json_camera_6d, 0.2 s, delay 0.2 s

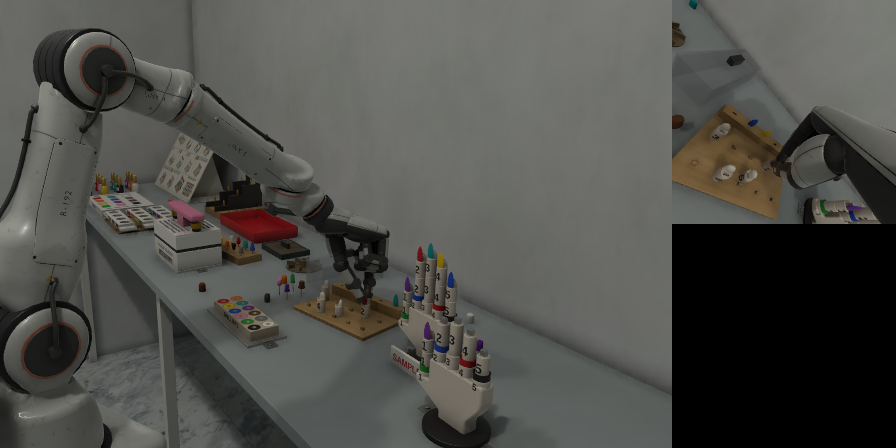R 57 137 1192, 21 97 11, 79 -24 56, 0, tips 21 57 176, 23 77 178, 9 64 89, -14 61 79, -31 59 72. Base. Camera 508, 2 -97 -26
{"arm": {"position": [0.057, 0.137, 1.192], "rotation": [-0.571, 0.029, 0.820, 0.794, -0.235, 0.561], "gripper": 0.000, "thumb": [0.021, 0.057, 0.176], "index": [0.023, 0.077, 0.178], "middle": [0.009, 0.064, 0.089], "ring": [-0.014, 0.061, 0.079], "little": [-0.031, 0.059, 0.072]}, "base": [0.000, 0.000, 0.000]}

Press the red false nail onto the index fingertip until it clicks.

{"arm": {"position": [0.057, 0.138, 1.191], "rotation": [-0.572, 0.029, 0.820, 0.795, -0.227, 0.562], "gripper": 0.000, "thumb": [0.022, 0.058, 0.176], "index": [0.023, 0.076, 0.177], "middle": [0.009, 0.064, 0.089], "ring": [-0.014, 0.062, 0.079], "little": [-0.030, 0.059, 0.072]}, "base": [0.000, 0.000, 0.000]}
